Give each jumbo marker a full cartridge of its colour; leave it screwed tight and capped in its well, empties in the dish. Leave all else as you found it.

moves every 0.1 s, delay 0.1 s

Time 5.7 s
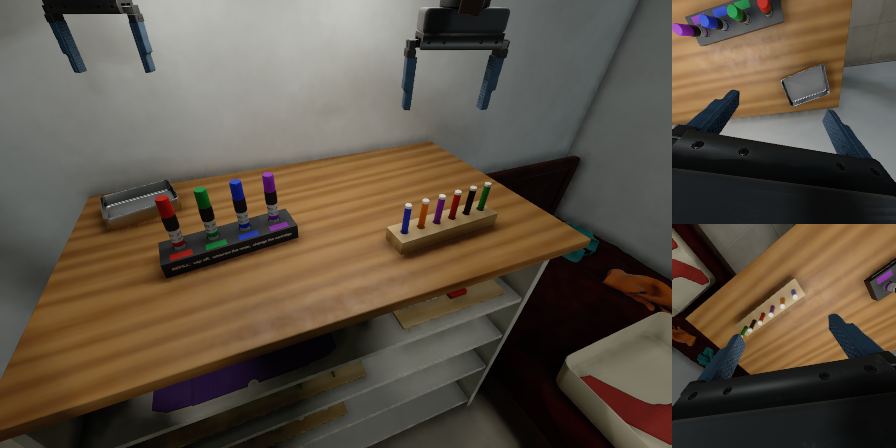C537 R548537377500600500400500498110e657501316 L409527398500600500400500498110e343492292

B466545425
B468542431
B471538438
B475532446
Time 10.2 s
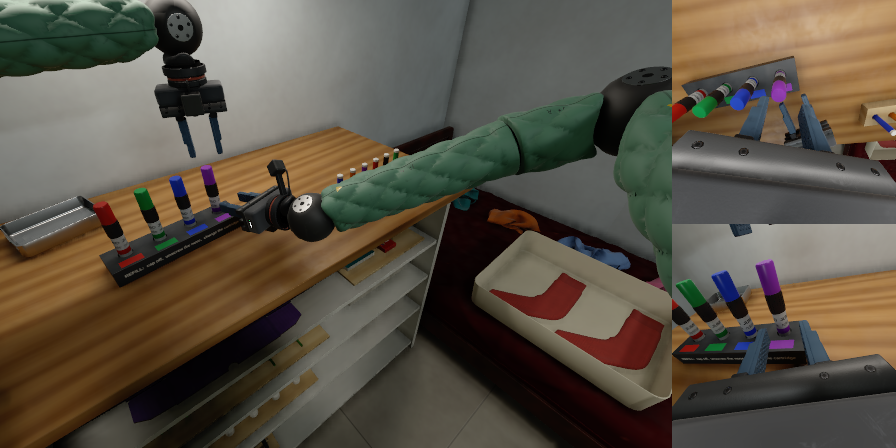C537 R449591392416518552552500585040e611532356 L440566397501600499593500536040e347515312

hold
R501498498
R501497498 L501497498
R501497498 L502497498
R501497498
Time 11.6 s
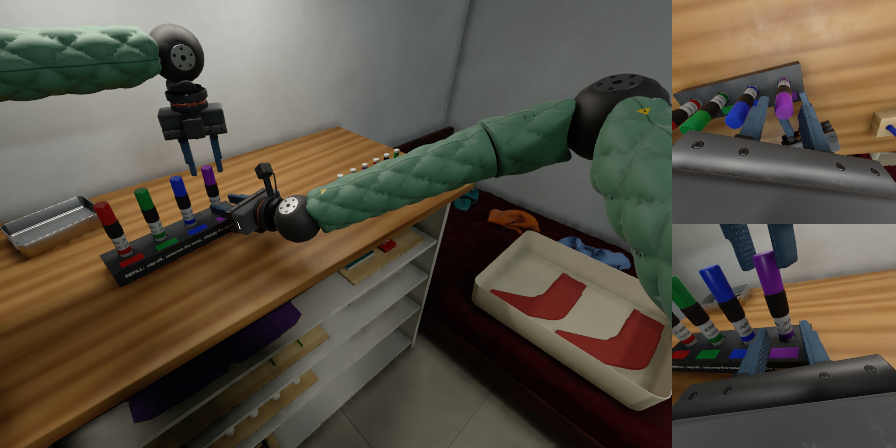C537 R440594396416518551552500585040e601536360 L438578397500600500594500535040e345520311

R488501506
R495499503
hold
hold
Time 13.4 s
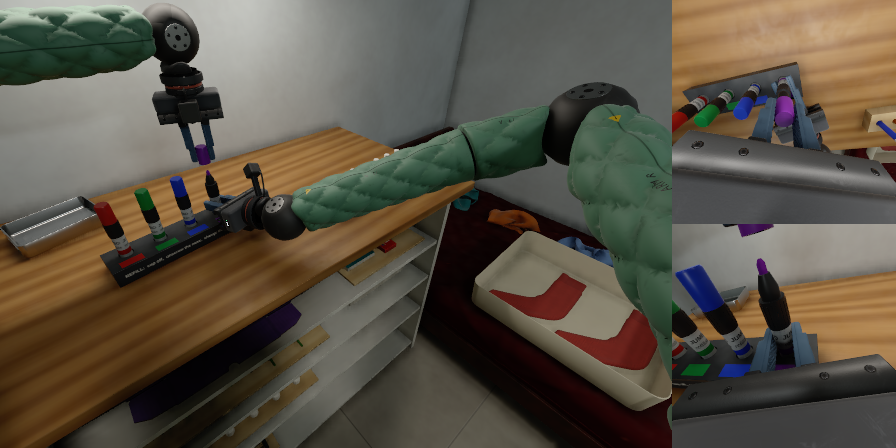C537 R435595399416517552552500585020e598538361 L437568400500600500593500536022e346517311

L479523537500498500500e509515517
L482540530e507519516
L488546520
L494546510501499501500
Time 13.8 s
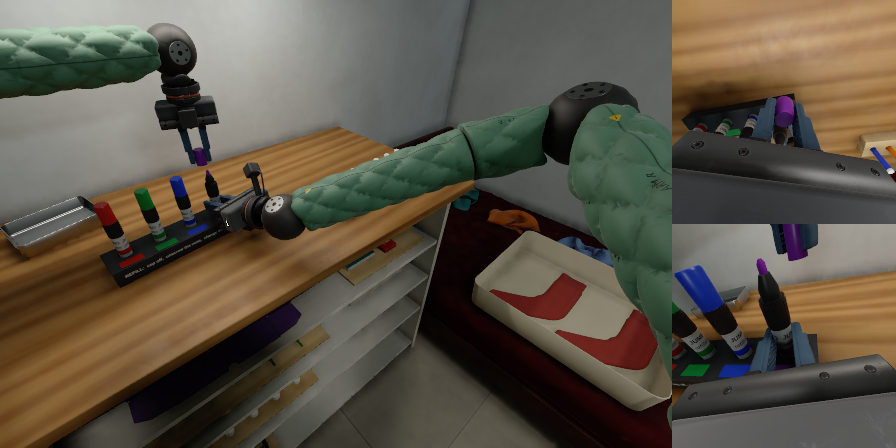C537 R435595399416517551552500585020e598538361 L429580413501600499592500538022e348520315

L497543505e503520510
L499541503e504518510
L500539501e503519509
L500532500e503517508
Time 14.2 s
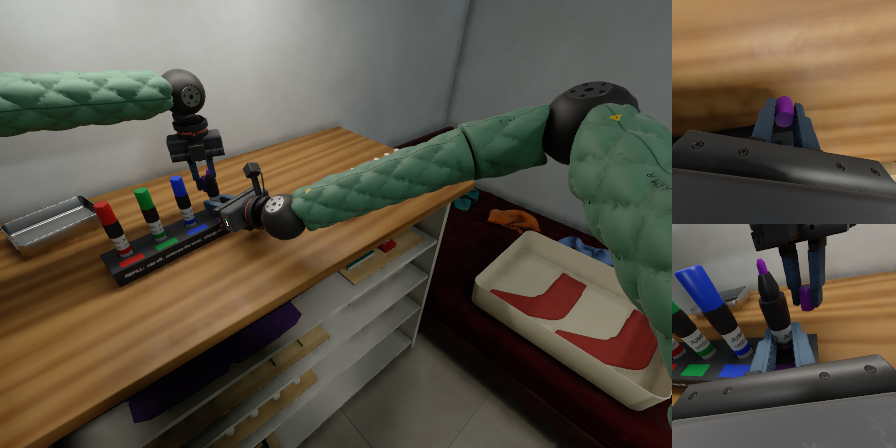C537 R435595399416517551552500585020e598538361 L427601416500600500592500539022e348530318

L500521499
L501512499
hold
hold
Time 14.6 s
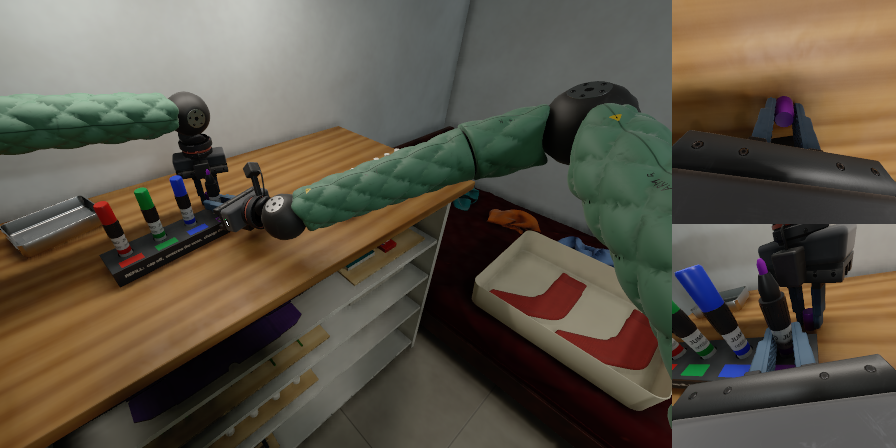C537 R435595399416517552552500585020e598538361 L427607416500600500592500539023e348532319

hold
L501499499500500500513
hold
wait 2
L501493499
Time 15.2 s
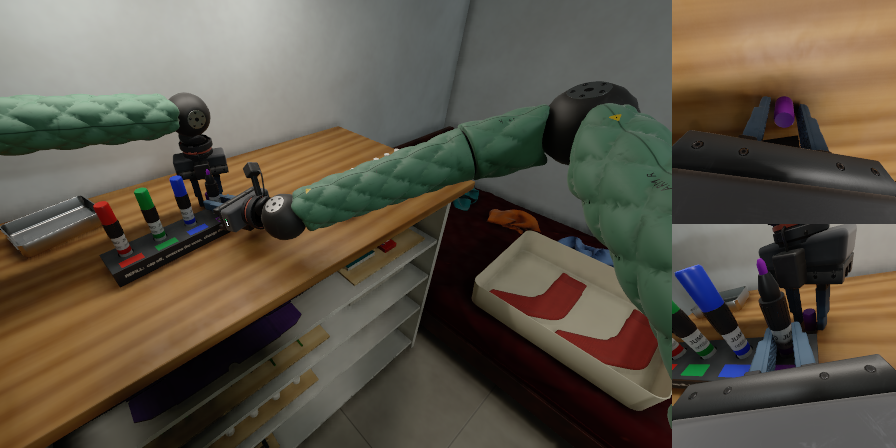C537 R435595399416517551552500585020e598538361 L427607416500600500592500539036e348532319

L500485499
L501471499500501500500
L502456497500503500500e504485500
L505446493500509500500e504482499
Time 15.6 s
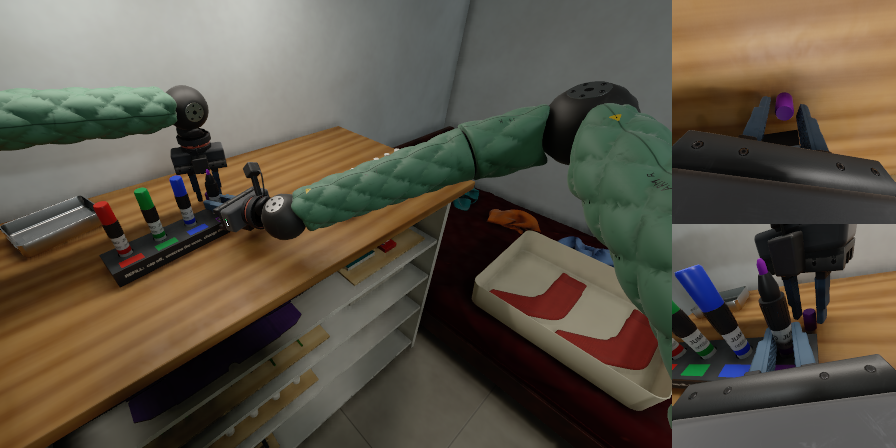C537 R435595399416517551552500585020e598537361 L427600416500600500593500538036e348528317

L508443487500518500500e503483498
L512445480500530500500e502486497
L516450473500541500500e501487496
L519458468500548500500e500493497
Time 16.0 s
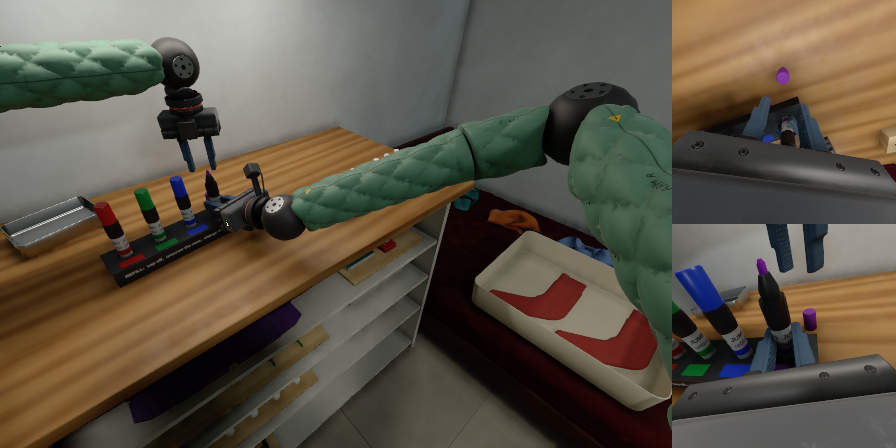C537 R435595399416517551552500585020e598538361 L431577410500600500600500505036e347521314

L520471468500549500500e499498498
L516495473500541500500e499506501
L511519483499527500500e499512504
L506535492499513500500
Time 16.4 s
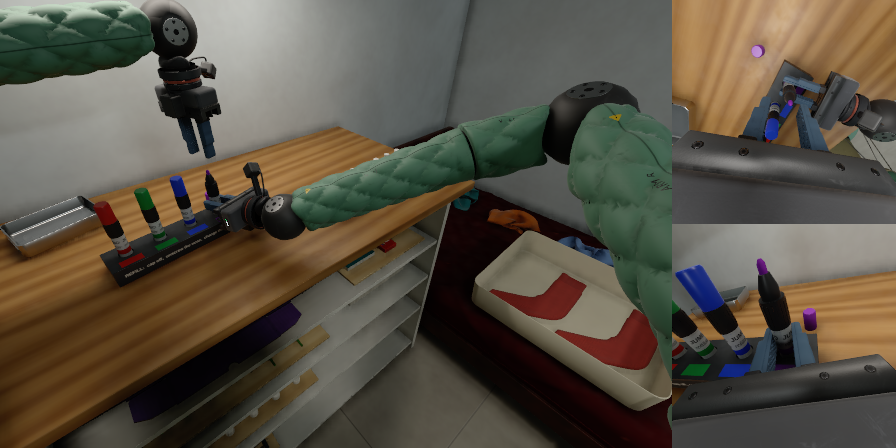C537 R435595399416517551552500585020e598538361 L438569398500600501583500445036e345521312

L503540497
L501534498500501500500
L500524498
L500512499
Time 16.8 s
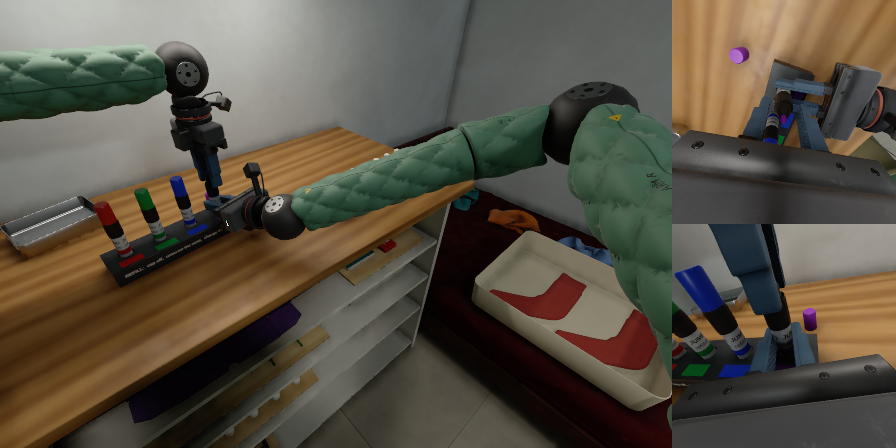C537 R435595399416517551552500585020e598538361 L439584397500600500579500439036e344527313

L501504499
hold
hold
hold
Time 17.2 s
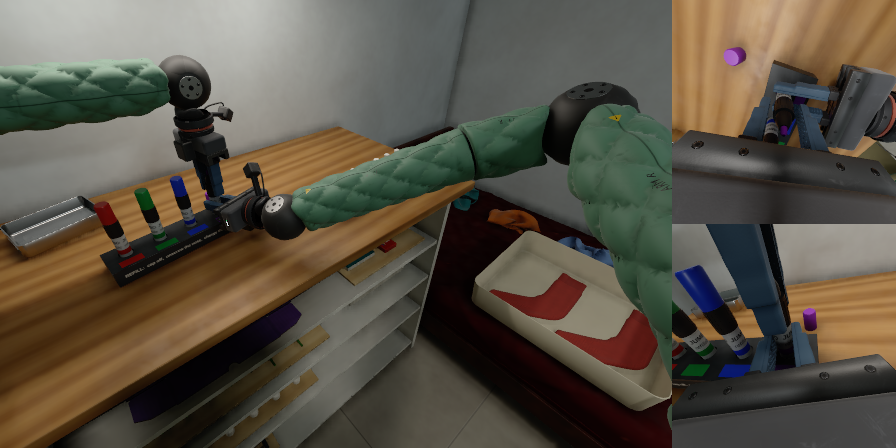C537 R435595399416517551552500585020e598538361 L438587397500600500579500439036e344529313

L501498499500498500464e504498504
L501498499500492500500
L501498499500475500500
L501499499500456500500e503498503
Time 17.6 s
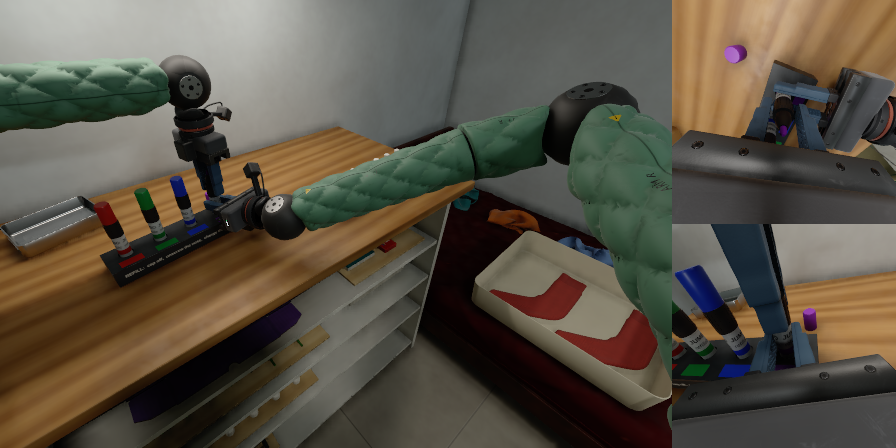C537 R435595399416517551552500585020e598538361 L438587397500600500588500453024e344527313

L501499499500447500500
L501499499500445501500e504497504
L501499499500444501500e505495504
L501499499500443500500
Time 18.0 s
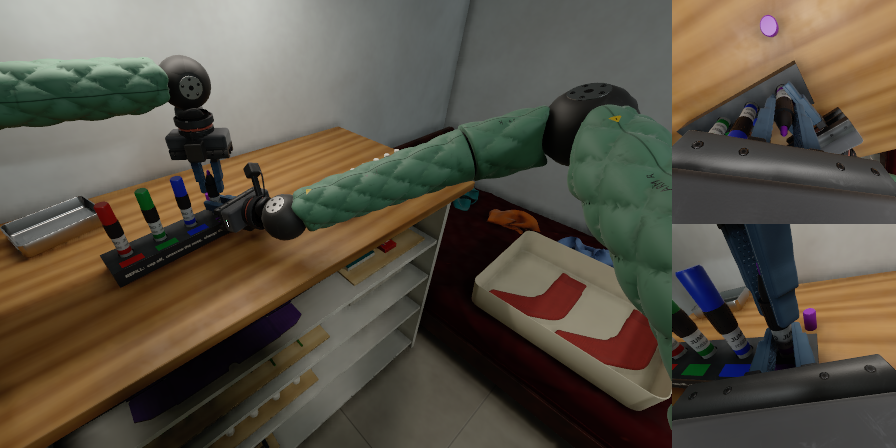C537 R435595399416517551552501585020e598538361 L438587397500600500596500529023e345524313

L501499498500442500500e504495503
L501499498500443500500
L502499499500443500500e505494504
L502499499499442500500
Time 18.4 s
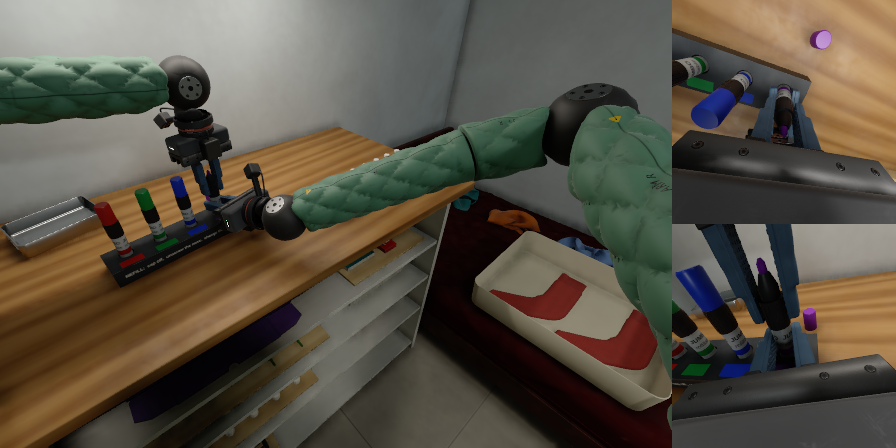C537 R435595399416517551552501585020e598538361 L438587397500600500542500591023e345522312

L502499499499442500500e506493504
L502499499500443500500
L502499499500443500500e506494504
L502499499500442500500
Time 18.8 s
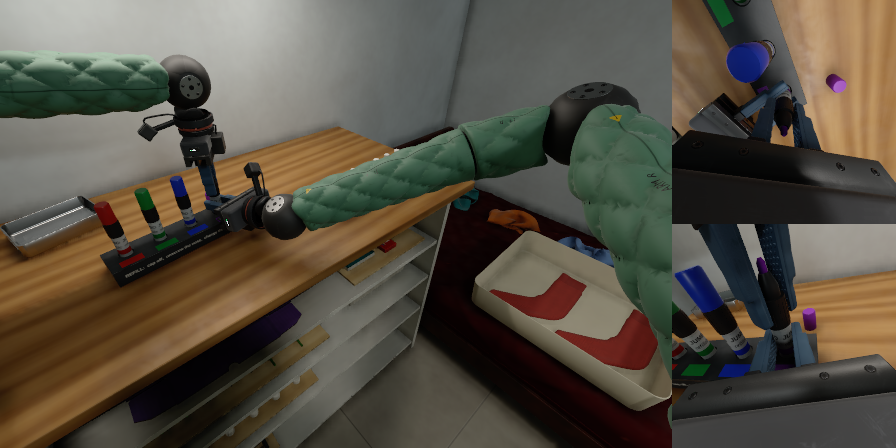C537 R435595399416517551552501585020e598538361 L438587397500600500460500592023e346518312

L502499499500442500500e506493504
L501499499500442499500
L501499499500443499500e506492503
L501499500500443499500
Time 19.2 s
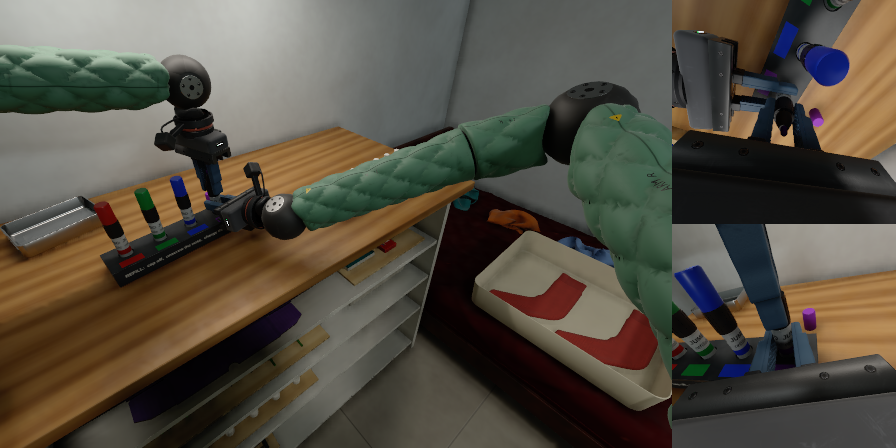C537 R435595399416518551552501585020e598538361 L438587397500600500408500540023e347515311

L502499500500443500500e507492504
L501499500500443500500
L501499500500443500500e507490503
L501499500501443500500
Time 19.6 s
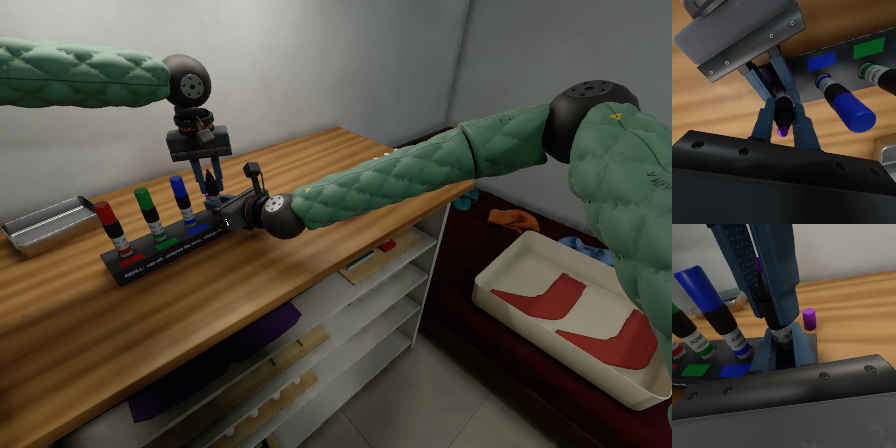C537 R435595399416518551552501585020e598537361 L438587397500600499414500449023e349509310

L501499499501442500500e507490503
L501499499500443500500
L501499499500442500500e509490504
L501499499500443500500
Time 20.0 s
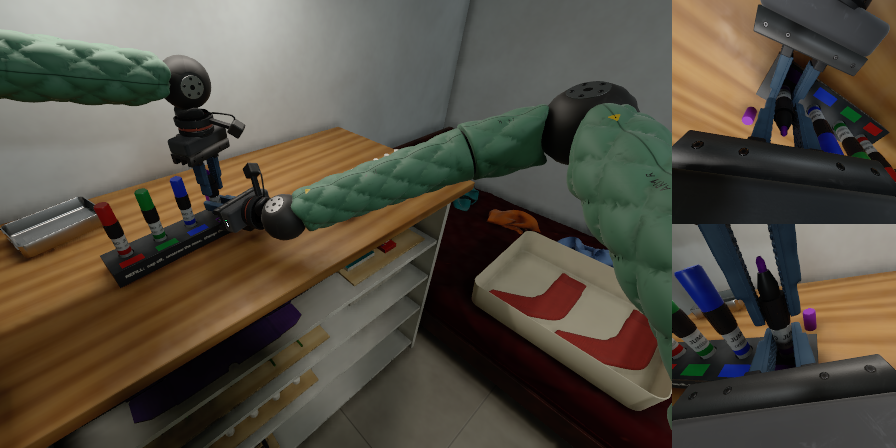C537 R435595399416518551552500585020e598537361 L438587397500600500480500402023e351504310

L501499499500442500500e510488503
R501498499500500500500 L501499499500455500500
L501499499500477500500
hold
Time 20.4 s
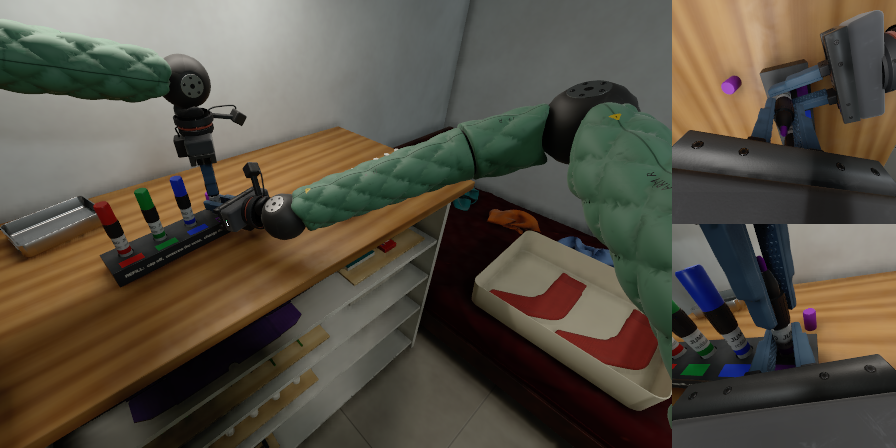C537 R435595399416517551552500585020e598537361 L438587397500600500540500408023e353499309

hold
L501499499500503500511
L501499499501508501500
L501499499501527501500e500509507
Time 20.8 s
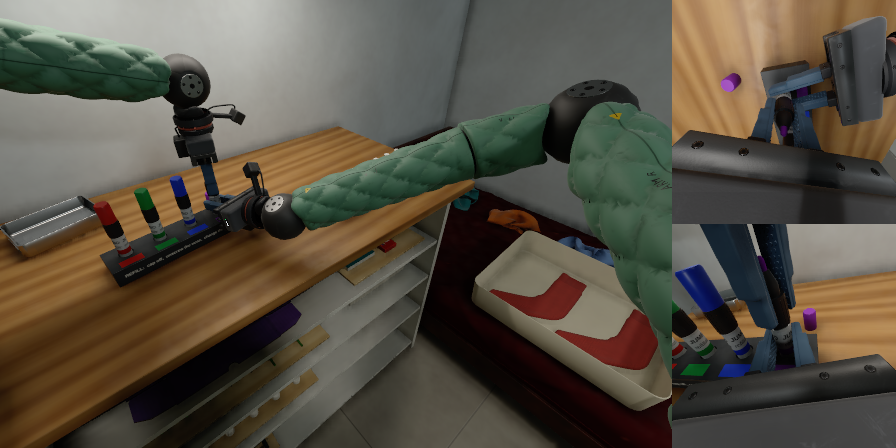C537 R435595399416518551552500585020e598537361 L438587397500600500540499408029e353499309

L501498499500546500500
L500498499500556500500e497517508
L500499499500557500500
L502498499500558500500e499516508
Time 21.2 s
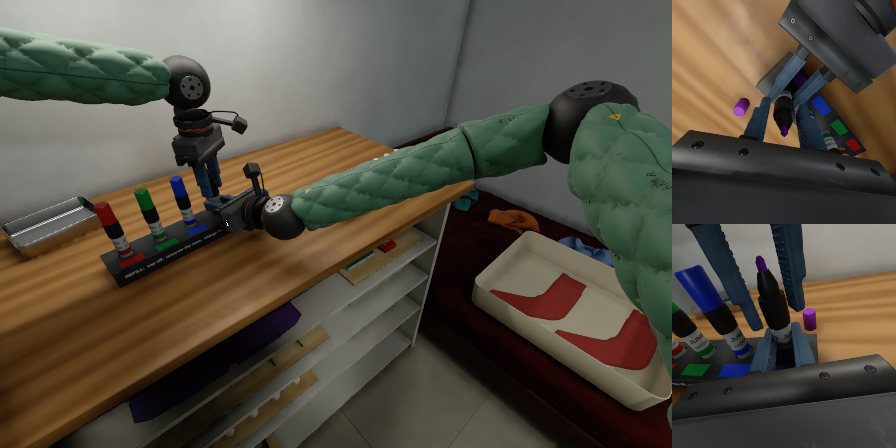C537 R435596399416518551552500585020e598537361 L438587397500600500475500403034e351504309

L501499499500557500500
L501498499500557500500e499514507
L501499499500558500500
L501498499500559500500e500513507
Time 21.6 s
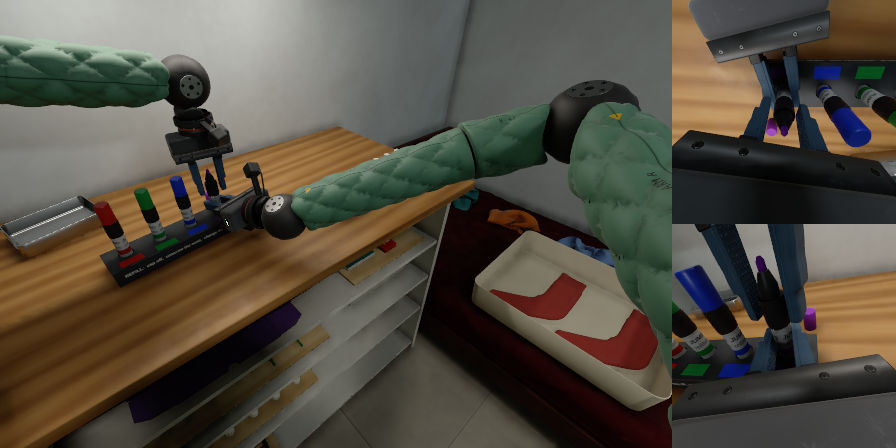C537 R435595399416518551552500585020e598537361 L439587397500600500407500464034e348510310

L501498499500558500500
L501498499500557500500e501512507
L501499499500557500500
L501499499500557500500e500512506
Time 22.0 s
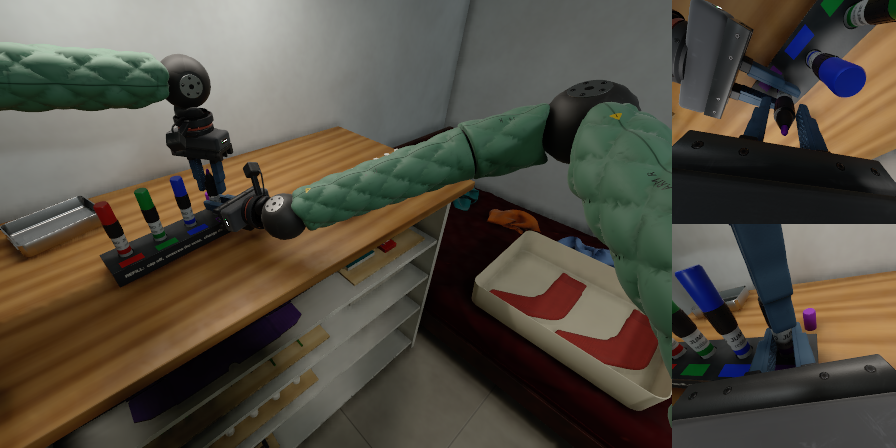C537 R435595399416518551552500585020e598537361 L439587397500600500407500536034e347513311

L501499499500558500500
L501498499501558500500e501511506
L501498499501558500500
L501497499501557500500e501510506
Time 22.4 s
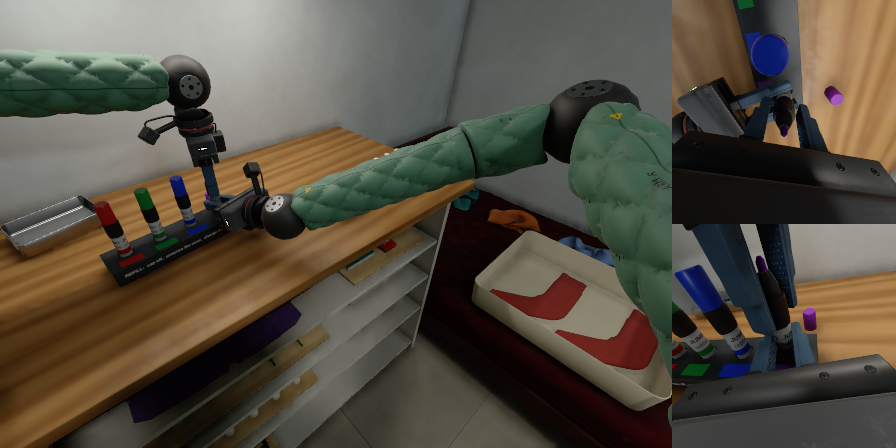C537 R435595399416518551552500585020e598537361 L438587397500600500465500594034e346518311

L501499499500557501500
L501499499500557501500e501511506
L501499499500557500500e501510505
L501498499500557500500
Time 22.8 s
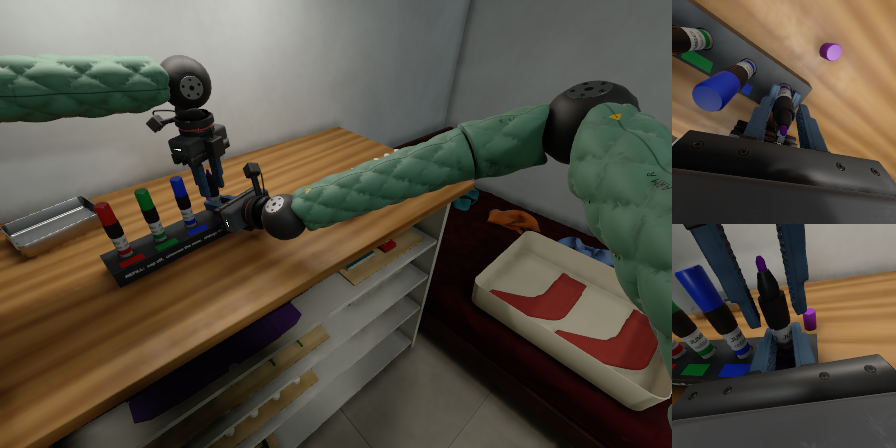C537 R435595399416518551552500585020e598537361 L439587397500600500556500583034e345522312

L501498499500557500500e501510505
L501499499500557500500
L501498499500557500500e501510505
L500498499500557500500e502508505
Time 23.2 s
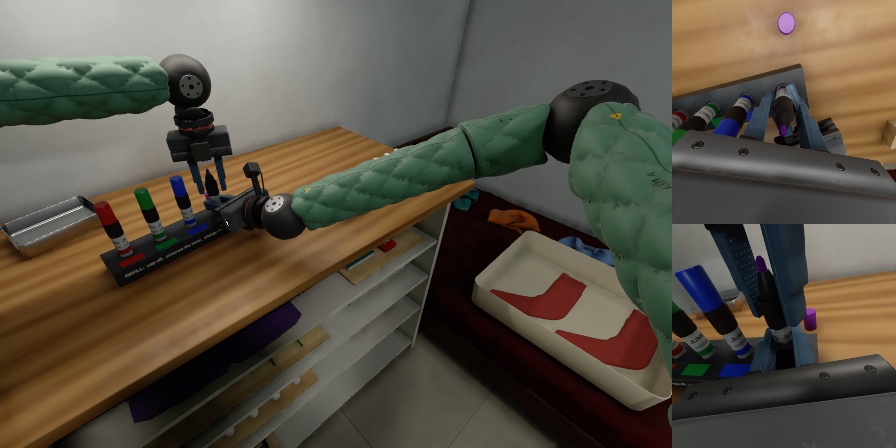C537 R435595399416518551552500585020e598537361 L439587397500600500599500513034e344526313

L501498499500556500500
L501498499500555500500e501510505
L501499499500541500500
L501498499501520500500
